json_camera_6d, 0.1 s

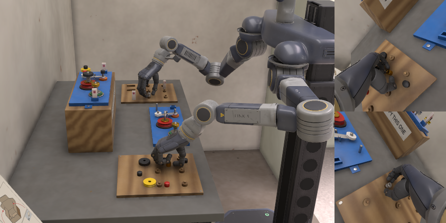R -81 -81 1857, -2 92 40, -82 22 -53, 25, tips 15 27 124, 24 67 125, 6 67 126, -10 40 67, -21 39 60. L 4 176 1335, -2 92 40, 98 9 -15, 14, tips 17 -26 106, 17 -68 108, 6 -43 74, -9 -40 66, -22 -39 60. Base. Camera 693, 2 -92 -40
{"right": {"position": [-0.081, -0.081, 1.857], "rotation": [0.576, 0.335, -0.746, -0.817, 0.219, -0.533], "gripper": 0.025, "thumb": [0.015, 0.027, 0.124], "index": [0.024, 0.067, 0.125], "middle": [0.006, 0.067, 0.126], "ring": [-0.010, 0.040, 0.067], "little": [-0.021, 0.039, 0.060]}, "left": {"position": [0.004, 0.176, 1.335], "rotation": [0.174, -0.390, 0.904, 0.985, 0.085, -0.153], "gripper": 0.014, "thumb": [0.017, -0.026, 0.106], "index": [0.017, -0.068, 0.108], "middle": [0.006, -0.043, 0.074], "ring": [-0.009, -0.040, 0.066], "little": [-0.022, -0.039, 0.060]}, "base": [0.000, 0.000, 0.000]}

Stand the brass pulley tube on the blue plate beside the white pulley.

{"right": {"position": [-0.081, -0.080, 1.857], "rotation": [0.577, 0.335, -0.745, -0.816, 0.219, -0.534], "gripper": 0.025, "thumb": [0.015, 0.027, 0.124], "index": [0.024, 0.067, 0.125], "middle": [0.006, 0.067, 0.126], "ring": [-0.010, 0.040, 0.066], "little": [-0.021, 0.039, 0.060]}, "left": {"position": [0.004, 0.176, 1.335], "rotation": [0.174, -0.390, 0.904, 0.985, 0.085, -0.153], "gripper": 0.007, "thumb": [0.018, -0.031, 0.106], "index": [0.018, -0.063, 0.108], "middle": [0.006, -0.043, 0.074], "ring": [-0.010, -0.040, 0.066], "little": [-0.021, -0.039, 0.060]}, "base": [0.000, 0.000, 0.000]}
